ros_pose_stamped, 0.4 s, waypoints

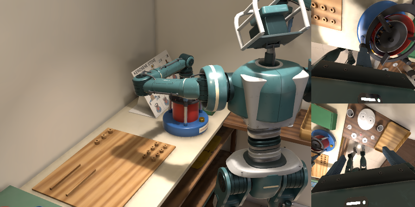R 521 -244 517, 0 0 -100, 0 -100 0, 110. L 440 238 217, 1 0 -100, 81 -58 1, 0. Base. Camera -1281 575 1101, 88 -9 -46, -12 -99 -3
right_pose: {position: {x: 0.5214, y: -0.2438, z: 0.5174}, orientation: {x: -1.000, y: 0.000, z: -0.001, w: 0.001}}
right_gripper: {position: 0.1100}
left_pose: {position: {x: 0.4398, y: 0.2377, z: 0.2172}, orientation: {x: 0.890, y: 0.456, z: 0.003, w: 0.002}}
left_gripper: {position: 0.0000}
base: {forward: 0.0000, left: 0.0000, turn_left: 0.000}

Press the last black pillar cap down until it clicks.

right_pose: {position: {x: 0.5241, y: -0.2425, z: 0.5170}, orientation: {x: -1.000, y: 0.000, z: 0.000, w: 0.000}}
left_pose: {position: {x: 0.4385, y: 0.2389, z: 0.2197}, orientation: {x: 0.890, y: 0.456, z: -0.003, w: -0.001}}
base: {forward: 0.0002, left: 0.0000, turn_left: 0.000}
